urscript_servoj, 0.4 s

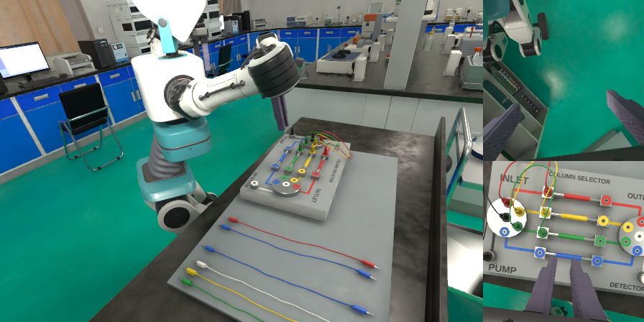R joints 132 61 -111 132 -75 93 119, 347 -266 185, 13 -12 -98, -79 -61 -3, 21. L joints 158 73 -112 123 -49 115 -124, 260 320 305, 0 0 -100, 0 100 0, 128. Torso joints 304. Base. Camera -91 -968 558, 31 79 -52, 91 -41 -8
servoj([2.3000, 1.0694, -1.9382, 2.3019, -1.3046, 1.6226, 2.0805]) # right
rq_move(214) # right
servoj([2.7562, 1.2763, -1.9550, 2.1502, -0.8489, 2.0043, -2.1663]) # left
rq_move(0) # left
set_torso([0.304])
set_base([0.000, 0.000, 0.0000])

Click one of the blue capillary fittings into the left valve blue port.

servoj([2.1531, 1.3739, -1.9453, 1.9798, -0.9241, 1.7015, 1.5654]) # right
servoj([2.7560, 1.2745, -1.9554, 2.1508, -0.8496, 2.0041, -2.1656]) # left
set_base([0.000, 0.000, -0.0001])
